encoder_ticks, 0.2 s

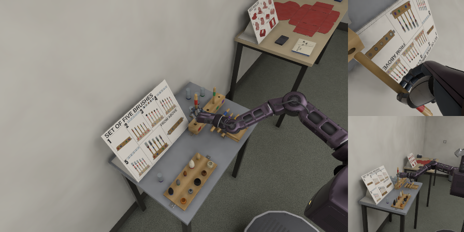R joints 99 16 -121 80 -8 -49 38, 720 -16 177, 92 -39 -6, 39 92 3, 10, tips 13 29 104, 20 51 105, 5 52 105, -8 34 48, -18 35 44. Torso joints 526. Base. Camera 212 546 1058, 49 -40 -77, -69 -72 -7
3175,2231,667,2962,1955,1487,2479,10,13,29,104,20,51,105,5,52,105,-8,34,48,-18,35,44,526,0,0,2048

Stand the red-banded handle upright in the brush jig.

3165,2220,651,2943,1918,1492,2489,0,14,43,100,19,45,103,5,45,102,-8,34,48,-18,34,44,526,0,0,2048
